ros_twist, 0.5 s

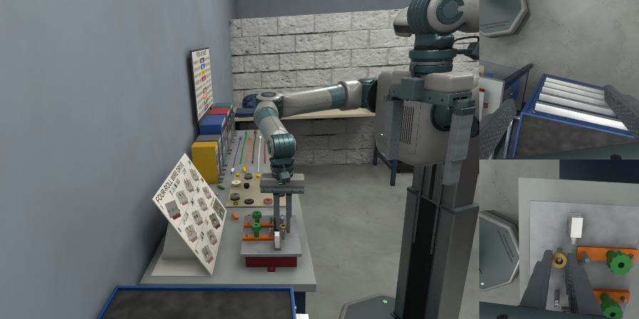R 596 76 124, 0 0 -100, 89 -46 0, 20. L 510 492 449, 0 0 -100, 0 100 0, 128. Base. Camera 994 969 684, -27 -91 -33, -95 30 -5

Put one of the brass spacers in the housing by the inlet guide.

right_twist: {linear: {x: 0.000, y: 0.001, z: -0.025}, angular: {x: 0.00, y: 0.00, z: 0.00}}
right_gripper: {position: 0.000}
left_twist: {linear: {x: 0.000, y: 0.000, z: 0.000}, angular: {x: 0.00, y: 0.00, z: 0.00}}
left_gripper: {position: 0.128}
cmd_vel: {linear: {x: 0.000, y: 0.000}, angular: {z: 0.000}}
